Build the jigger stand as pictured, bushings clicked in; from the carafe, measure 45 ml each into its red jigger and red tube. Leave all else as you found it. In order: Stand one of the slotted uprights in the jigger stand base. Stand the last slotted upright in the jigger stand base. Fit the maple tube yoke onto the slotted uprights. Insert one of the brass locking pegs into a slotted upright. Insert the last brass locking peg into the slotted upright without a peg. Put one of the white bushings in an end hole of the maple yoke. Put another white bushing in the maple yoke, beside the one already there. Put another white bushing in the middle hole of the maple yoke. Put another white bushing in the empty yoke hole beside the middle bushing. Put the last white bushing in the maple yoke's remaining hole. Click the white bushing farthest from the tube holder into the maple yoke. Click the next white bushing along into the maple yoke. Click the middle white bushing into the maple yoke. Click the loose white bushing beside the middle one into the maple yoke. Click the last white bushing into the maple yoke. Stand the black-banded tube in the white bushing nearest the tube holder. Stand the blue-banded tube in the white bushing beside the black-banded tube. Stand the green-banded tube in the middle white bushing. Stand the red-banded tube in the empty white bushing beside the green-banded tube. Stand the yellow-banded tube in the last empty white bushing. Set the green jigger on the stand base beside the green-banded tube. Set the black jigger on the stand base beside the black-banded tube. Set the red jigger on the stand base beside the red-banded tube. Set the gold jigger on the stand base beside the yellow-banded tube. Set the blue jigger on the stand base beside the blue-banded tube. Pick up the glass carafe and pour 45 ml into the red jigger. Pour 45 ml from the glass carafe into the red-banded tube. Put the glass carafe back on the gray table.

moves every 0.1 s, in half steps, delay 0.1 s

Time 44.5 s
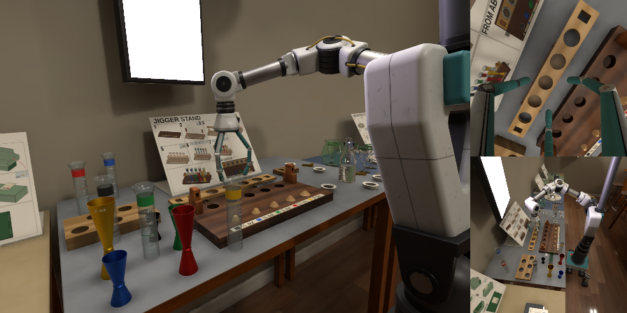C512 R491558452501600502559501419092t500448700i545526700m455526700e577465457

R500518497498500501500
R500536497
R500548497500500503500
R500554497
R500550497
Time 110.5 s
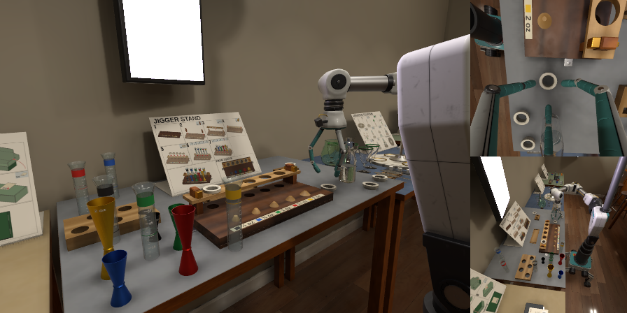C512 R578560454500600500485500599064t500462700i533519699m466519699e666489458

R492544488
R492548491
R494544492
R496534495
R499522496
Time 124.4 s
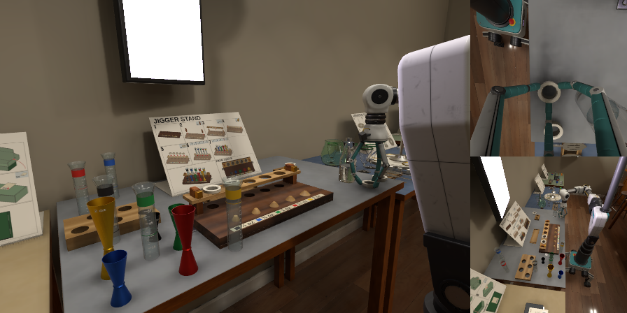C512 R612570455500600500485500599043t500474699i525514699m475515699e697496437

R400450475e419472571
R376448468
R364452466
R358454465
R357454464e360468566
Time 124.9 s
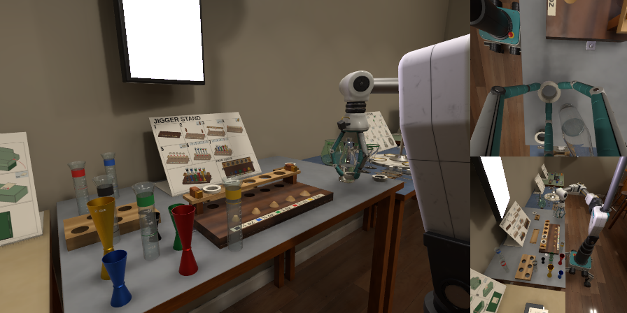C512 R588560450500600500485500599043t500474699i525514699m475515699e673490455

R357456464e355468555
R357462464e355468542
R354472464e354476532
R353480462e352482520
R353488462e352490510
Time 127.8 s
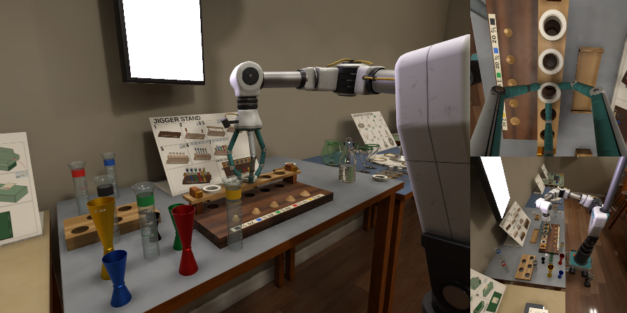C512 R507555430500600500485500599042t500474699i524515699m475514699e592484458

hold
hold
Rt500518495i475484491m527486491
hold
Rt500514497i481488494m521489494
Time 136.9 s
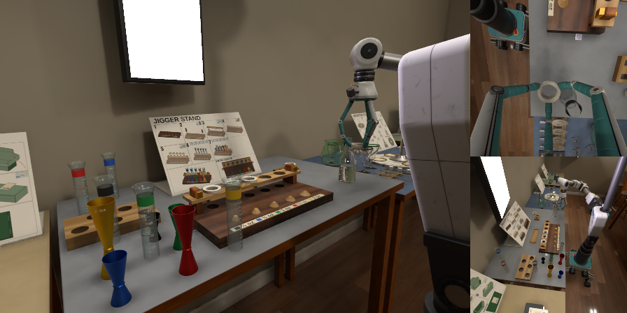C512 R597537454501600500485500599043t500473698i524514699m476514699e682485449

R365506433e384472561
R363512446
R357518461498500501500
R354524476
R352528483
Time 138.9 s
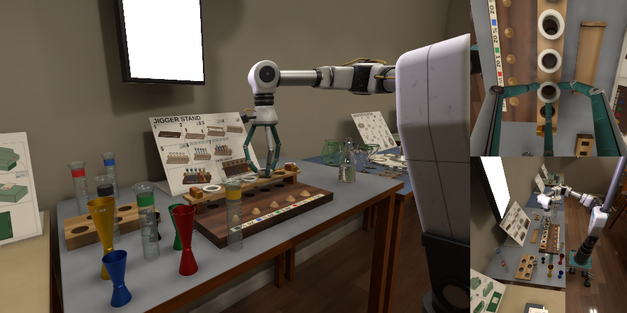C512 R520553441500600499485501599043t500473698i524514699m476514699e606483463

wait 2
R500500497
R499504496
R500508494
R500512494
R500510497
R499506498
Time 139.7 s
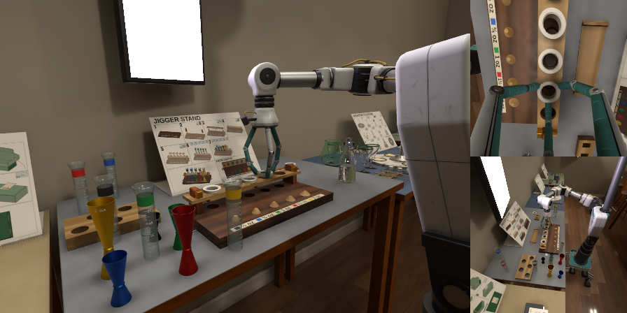C512 R520555440500600499485501599043t500473698i524514699m476514699e606484463

hold
R500500497
Ri475485491m527486490
R500498497
hold
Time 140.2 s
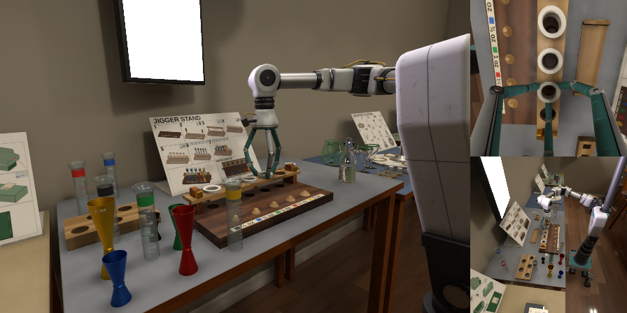C512 R520556440500600499485501599042t500473698i524514699m476514699e607484463

Rt500513497i481489494m520489494
Rt500504499i493497498m507496498
Rt500499500i500501500m499500500
Rt500499500i501501500m499501500
Rt500498500i501501500m499501500
Rt500498500i502501500m498501500
Rt500496500i503501500m497501500
Rt500498500i503501500m497501500
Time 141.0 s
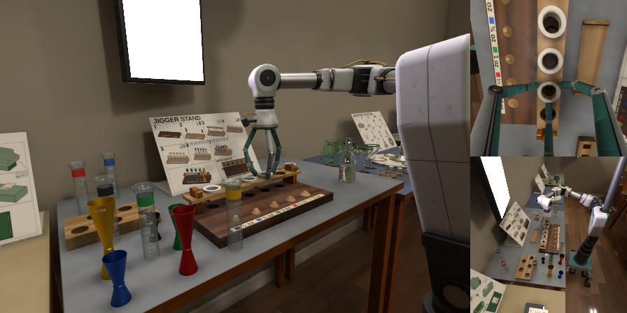C512 R520556440500600499485501599049t500470698i527516699m473516699e607484463

Rt500498500i502501500m498501500
Rt500498501m498501500
hold
R500486497
R500474497
R499456498
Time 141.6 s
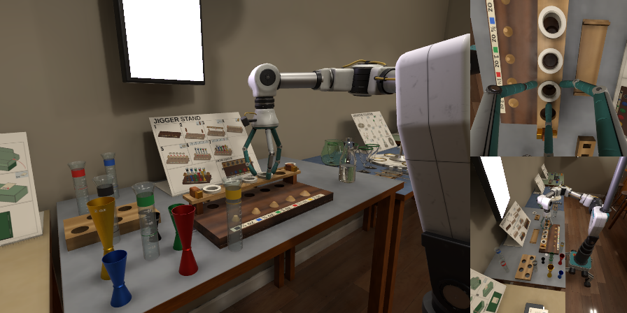C512 R521554440500600499485501599056t500466699i530517699m470517699e607483463

R497448497
R499450496
R499458496
R500474497
hold
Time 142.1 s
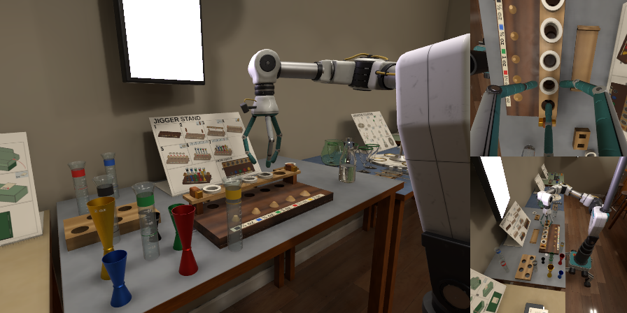C512 R520545440500600500485500599056t500466699i530517699m470517699e607479462

hold
hold
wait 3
B500501505
B500505518
B500511535
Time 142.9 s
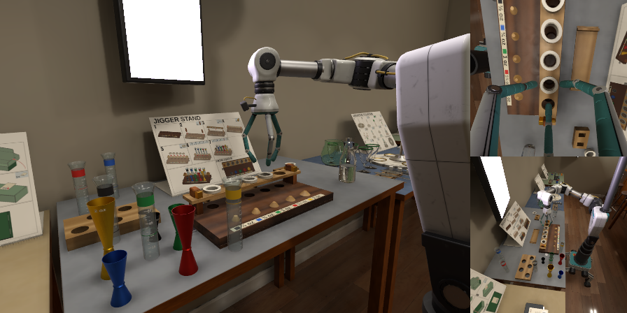C512 R519545440500600499484501599056t500466699i530517699m470517699e603479462

B500516550
B500519559
B500519560
B500517554
B500512541
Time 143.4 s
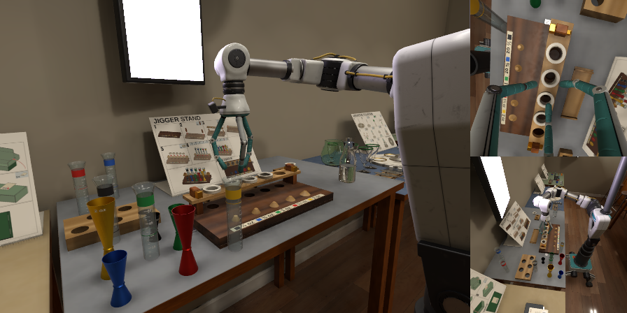C512 R492545418500600500465501594056t500466699i530517699m470517699e569479457

B500506523
hold
hold
hold
hold
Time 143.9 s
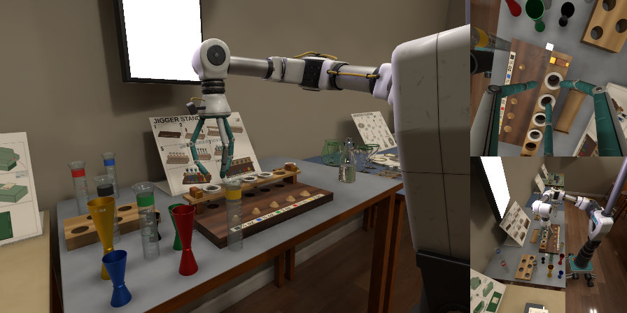C512 R486545412500600500460500591056t500466699i530517699m470517699e564479456

hold
hold
hold
hold
hold
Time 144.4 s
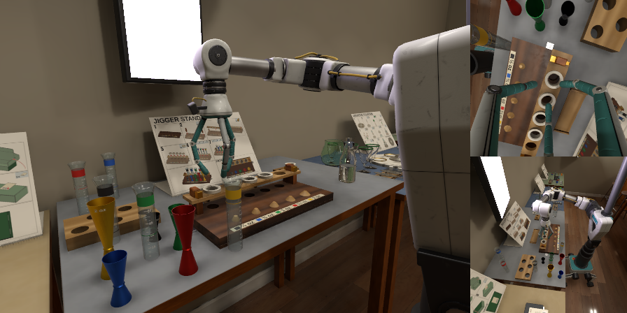C512 R486545412500600499460501591056t500466699i530517699m470517699e563479455

R502498499t500499500i501501500
R506500508500504500500t500496500i504502500m497502500
R516502524500510500500
R532504549500522500500
R546506574500530500500
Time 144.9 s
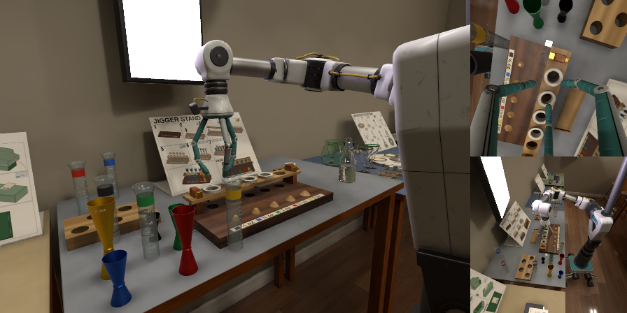C512 R488545416500600499465501594063t500462699i533519699m467519699e567479457

R562508599500540500500
R572512614500546500500
R578512623502552499500
R579512624502552499500e610510528
R578512624501552497500
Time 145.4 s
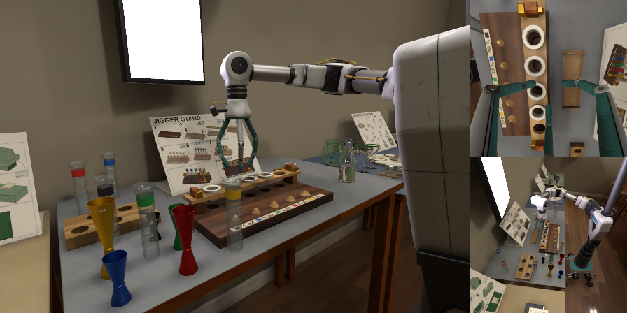C512 R503548441500600499499501600064t500462699i533519699m467519699e589482465

R578512624502552499500
R578512624501552497500
R577512625502552499500
R577512625502552499500
R578512624502552499500e577510499
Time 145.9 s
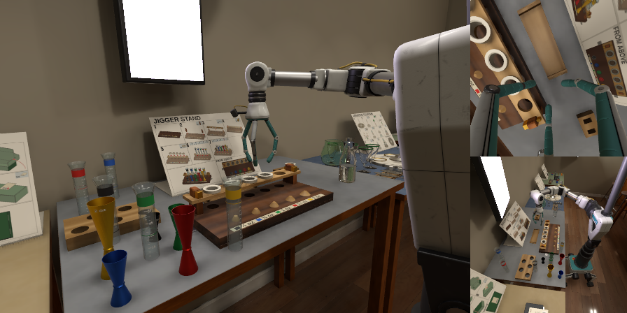C512 R520551469500600499538501593064t500462699i533519699m467519699e609486468

R578512624502552499500
R578510624502552499500
R577510625502552499500
R578512624502552499500
R578512624502552499500
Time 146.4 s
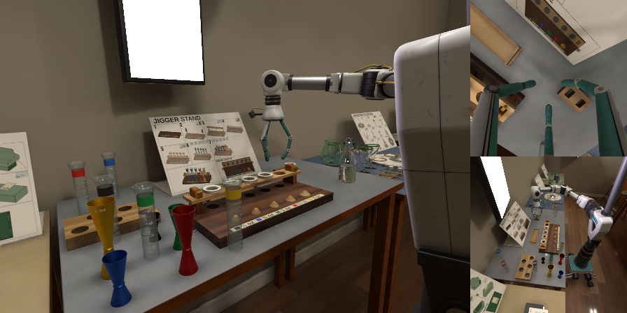C512 R537554497500600499571501571064t500462699i533519699m467519699e621488467

R578512624502550499500
R579512626502550499500e504506500
R576510623502550499500e495502498
R571508613503548501500
R561508597504542500500
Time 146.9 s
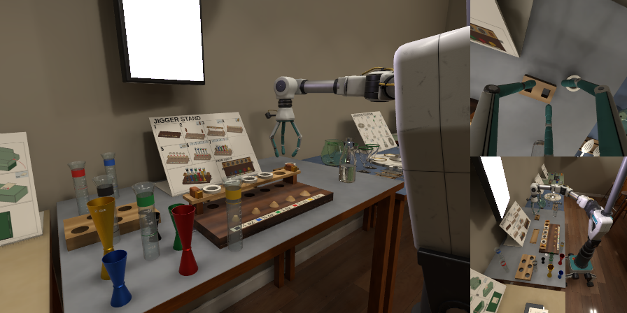C512 R554557525500600499592501539064t500462699i533519699m467519699e622489467

R547506571504532498500
R531502547504520498500
R516498524502510499500
hold
hold
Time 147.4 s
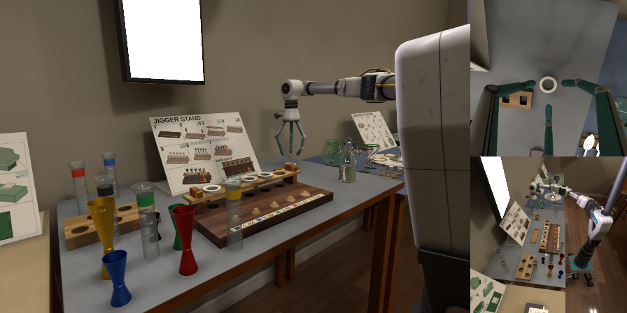C512 R561559536500600499597500524064t500462699i533519699m467519699e619489467

hold
hold
hold
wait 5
R499506494
R501516493
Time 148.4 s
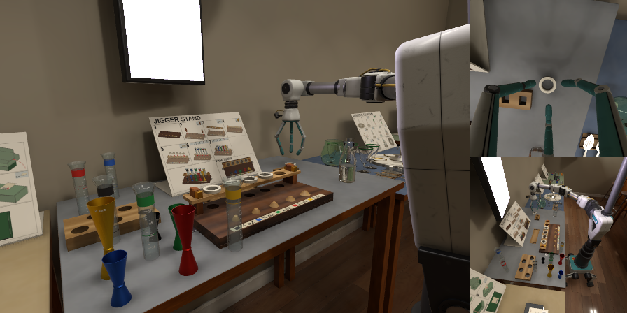C512 R561559536500600500597500524064t500462699i533519699m467519699e619489467

R500534491
R500548491
R500554491
R499552494
R500536496
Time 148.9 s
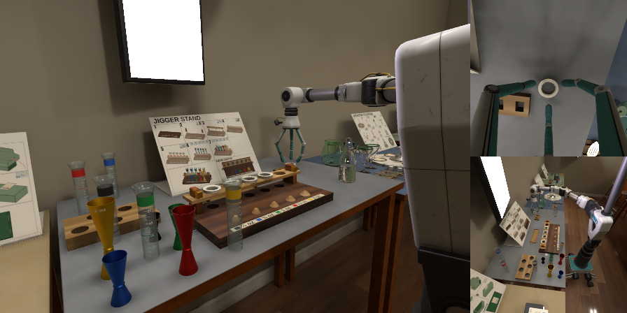C512 R561569535500600500597500524064t500462699i533519699m467519699e621494467

R500522496
hold
hold
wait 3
Rt500505500i495498500m504497500
Rt500511500i491495500m509495500
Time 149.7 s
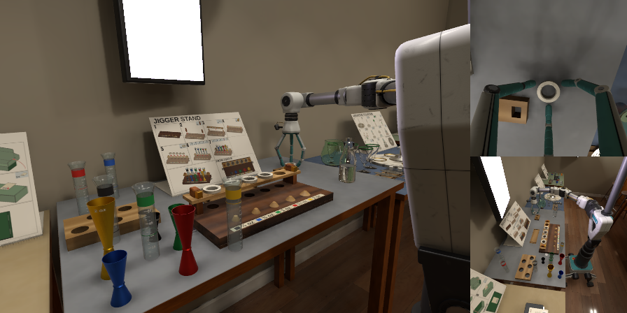C512 R561572535500600500597500524064t500462699i533519699m467519699e621495467

Rt500512500i490495500m510494500
Rt500503499i496498499m504498499
Rt500509498i488493497m512493497
Rt500517495i478487493m521488493
Rt500521494i474485491m525485491
hold
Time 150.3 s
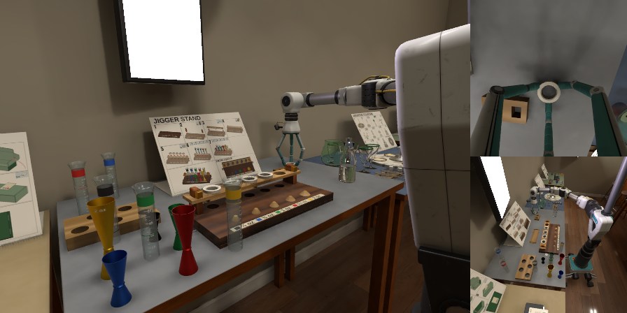C512 R561572535500600500597500524043t500473698i524514699m476514699e621495467

R500492496t500519495m525485492
R500482496t500518495
R498466490
R495450480
R488436461
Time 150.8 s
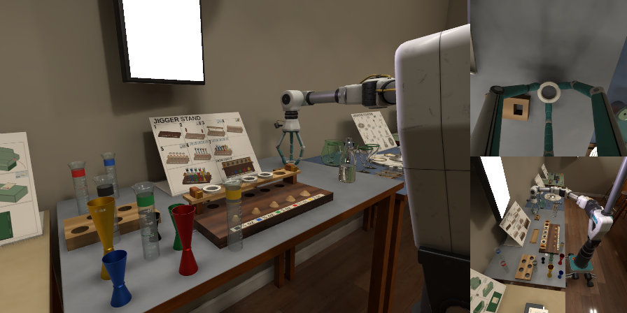C512 R561568534500600500597500524043t500473698i524515699m476514699e622493467

R482428438
R473428413
R464432391
R459436376e530480493
R458440369e523480493
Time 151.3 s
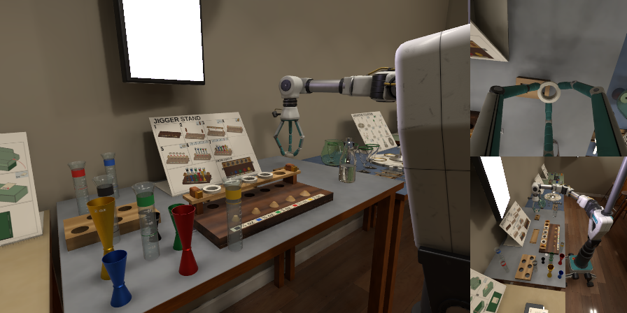C512 R555554516500600501597500524043t500473698i524514699m476514699e629488465

R459444367e515482495
R457452366e505486497
R456462364e497488499
R455472362e489488501
R456484359
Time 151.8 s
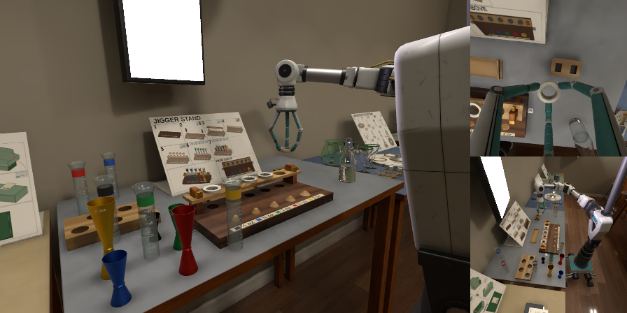C512 R545544487500600501597500524043t500473698i524514699m476514699e631484465

R455492358
R455500362
R457508370
R465518388
R473532411i475484491m526486491
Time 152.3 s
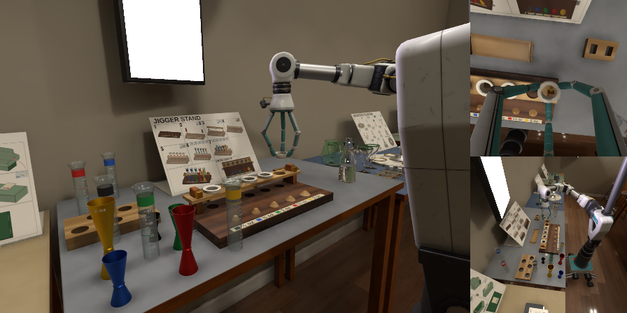C512 R536545458500600501597500524043t500473698i524514699m476514699e624483466

R483538441e482508504
R490538469
R496530486
R499518494
hold
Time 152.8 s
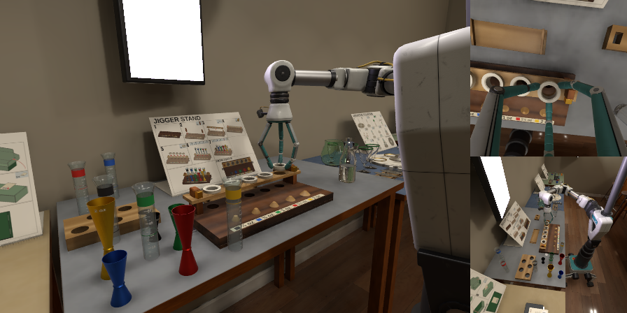C512 R533553451500600500597500524043t500473698i525514699m476515699e621485467

R501502497
hold
Ri474485491m524485491
hold
hold
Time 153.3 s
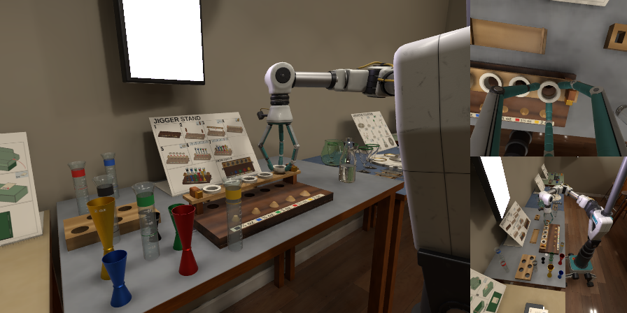C512 R534553451500600500597500524043t500473698i525514699m476514699e621485467

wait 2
R498498496
R497502495
R499506494
R499510494
R499508494
R500506496
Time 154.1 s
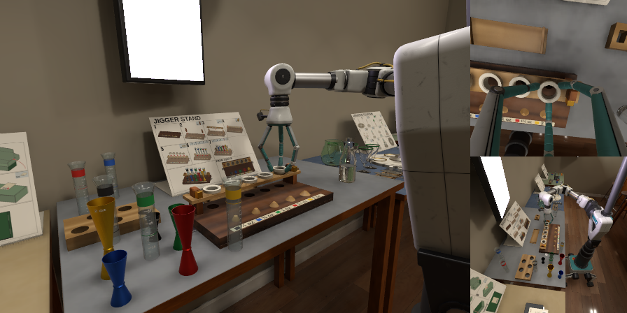C512 R533555450500600500597500524043t500473698i525514699m476514699e621486467

R500502496
hold
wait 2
Rt500509498i487493496m513492496
Rt500499500i500500501m500500501
Ri501500500m499500500
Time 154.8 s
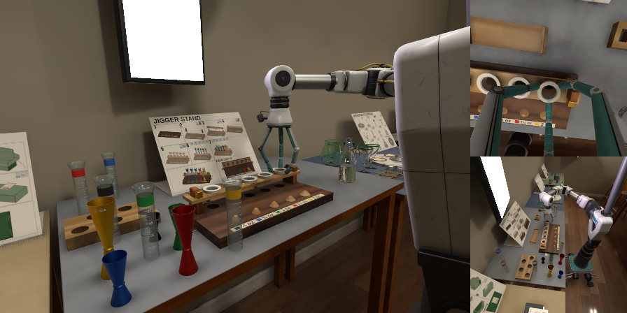C512 R533556450500600500597500524044t500473698i525515699m475515699e621486467

Rt500499500i501501500m499501500
Rt500498500i501501499m499501499
Rt500498500i502501500m498501500
Rt500497500i502501500m497501500
Rm498501500
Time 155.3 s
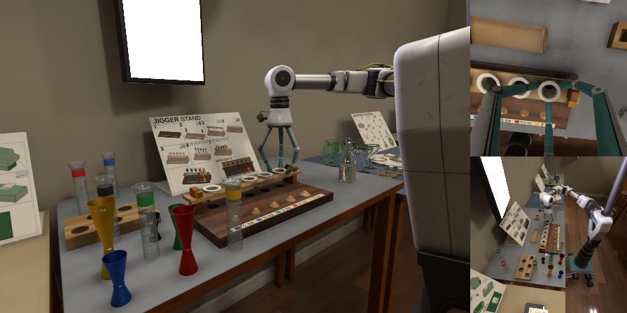C512 R533556450500600500597500524051t500469699i528516699m473516699e621486467

Rt500497500i502501500m498501500
hold
R499496498t500498501
R499490498m499500501
R499482498
R500476496
R500474496
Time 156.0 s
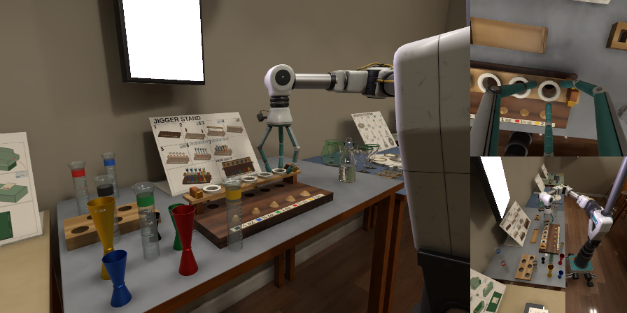C512 R533554450500600500597500524056t500466700i530517699m470517700e621485467

R500476496
R499482498
hold
hold
hold
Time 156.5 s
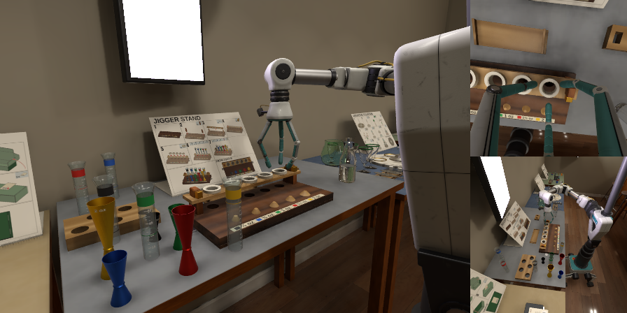C512 R533551450500600500597500524056t500466700i530517699m470517700e620484467

Rt500503500i498499501m503498500
Rt500508500i494496501m508496500
Rt500506500i495497500m505497500
Rt500506499i492495498m508495498
Rt500502500i498499500m502499500
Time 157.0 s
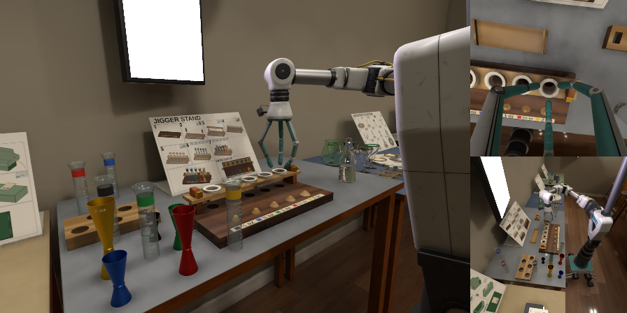C512 R533551450500600500597500524041t500473699i524514699m477513699e620484467

Rt500504500i496498500m503498500
Rt500505499i494497499m506497499
Rt500514496i483490494m517490494
Rt500501500i498499500m502499500
Rt500496502i505503502m494503502
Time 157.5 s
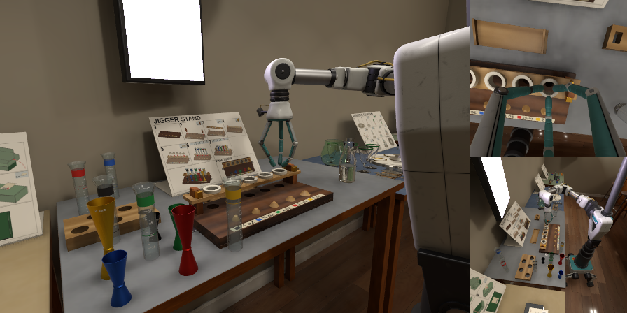C512 R533551450500600500597500524014t500484697i510506696m490506696e620484467

hold
hold
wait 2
R501502497
R501506497
R501516497
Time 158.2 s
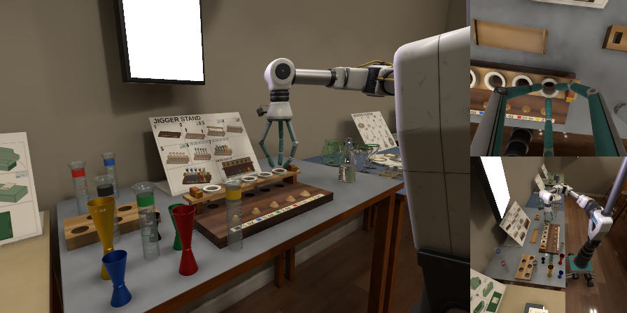C512 R533551450500600500597500524032t500477700i519511699m480511699e621485467

R501522497
R501524497
R501522497
R501522497i501500501m500501501
R499524498
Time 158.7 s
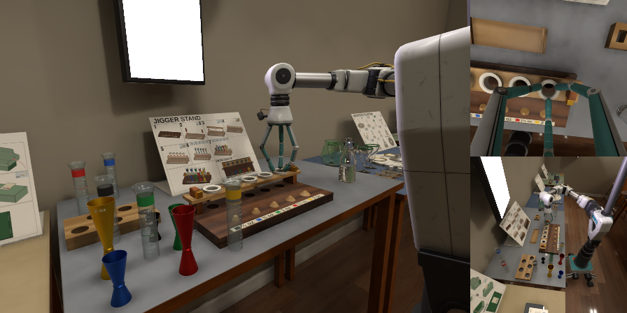C512 R534554450499600500597500524032t500477699i519511698m480511698e621486467

hold
R499518498t500501500
R498504496t500507498i493496499m507496499
R491488491t500512496i487492496m514492496
R471480476t500515496i483490495m517490495e471482500
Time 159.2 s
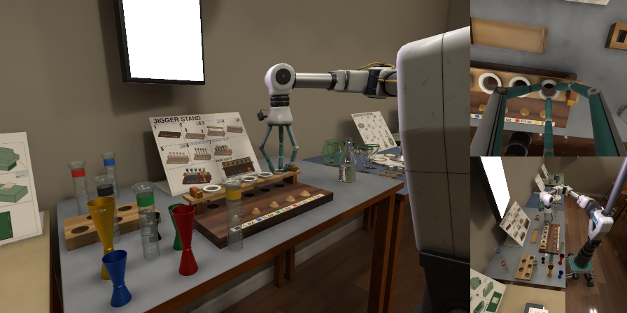C512 R533554450500600500597500524030t500478699i518511698m482511698e620486467

R449474458t500509497i492495497m508495497e445478501
R436480448t500489504i512507505m487507505
R434494449t500486504
R454506464
R476514478
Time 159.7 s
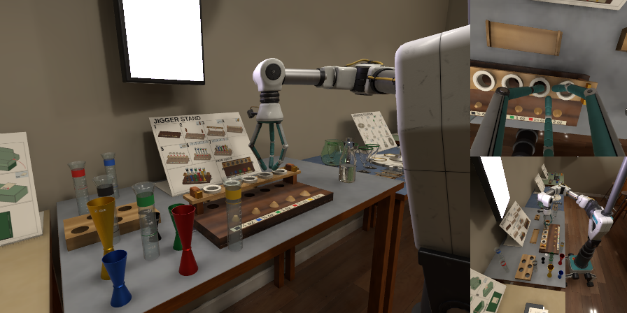C512 R522552442500600500597500524030t500478699i518510699m482510699e606483467

R493520490
R500524496
R501522497
R500524500
R500524500
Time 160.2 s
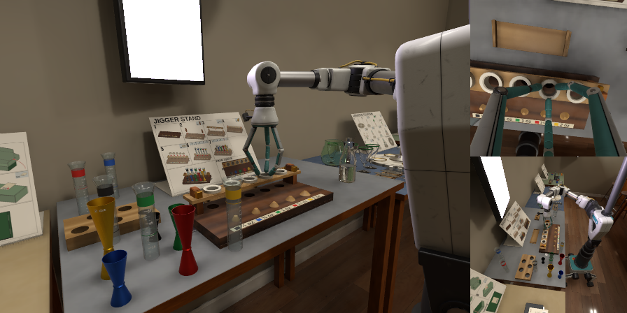C512 R520554440499600500597500524032t500477699i520511699m481511699e605484467

R500520500m500501501
R499508498
R496494495t500504499i496498500m504498500
R478484482t500510497i489494497m511494497
R458478467t500499501i500500501m500500501
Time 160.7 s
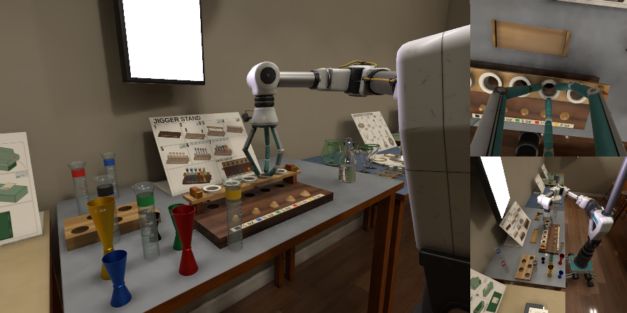C512 R520554440500600500597500524029t500480699i518511699m482510699e603484467

R438478452
R432488446e423484487
R446502457t500498500
R468512473
R488520488i501500500
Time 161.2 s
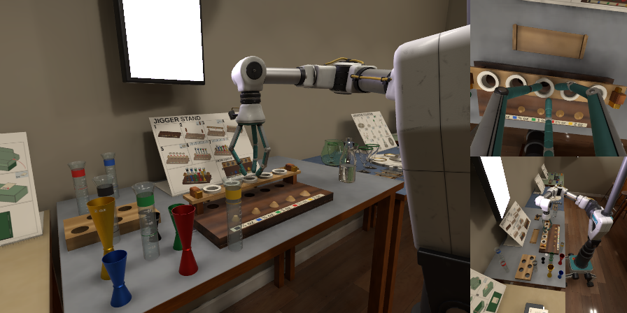C512 R508552431500600500597500524032t500477700i519511700m481511700e589481465

R497524495
R501522497
R501524497
R500524500m499501501
R500522500m498501501
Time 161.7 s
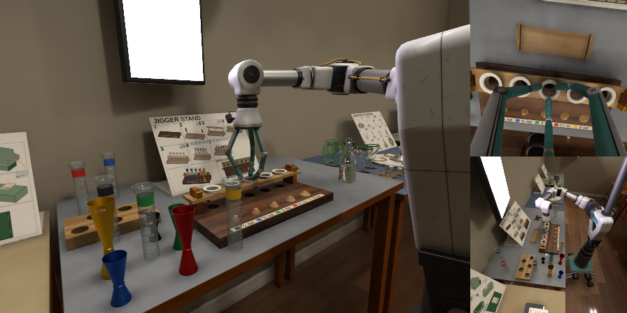C512 R507554431499600500597501524032t500477700i520511698m481511698e589482465

R500512500t500501500
R500502500t500502499m500500501
R501488497t500508498i493496499m507496499
R501478497t500513496i486492496m515492496
R500476496t500497501i501501501m498501501
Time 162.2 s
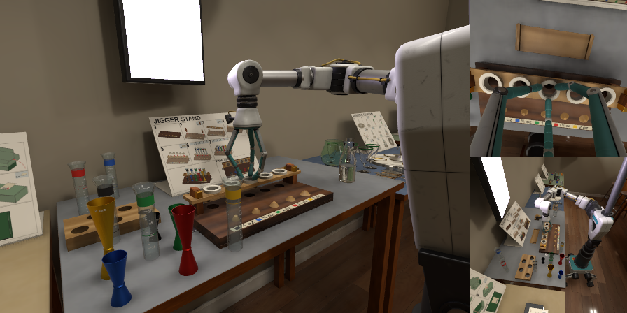C512 R507554431500600500597500524023t500482698i516509698m485509698e589482465

Rt500492502
R501494497
hold
hold
hold
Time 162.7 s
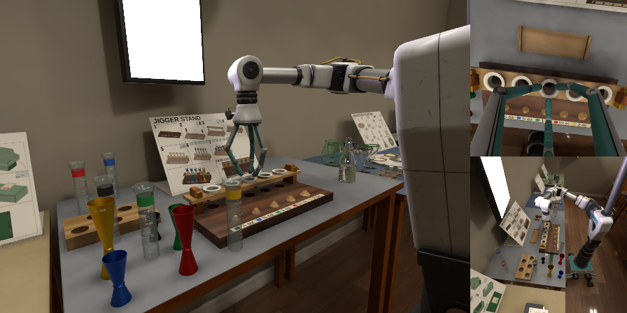C512 R507551431500600500597500524032t500477699i519511700m480511700e589481465

hold
hold
R501500497
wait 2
R484498485
R467498471
R443498454
R432500444
R441504450
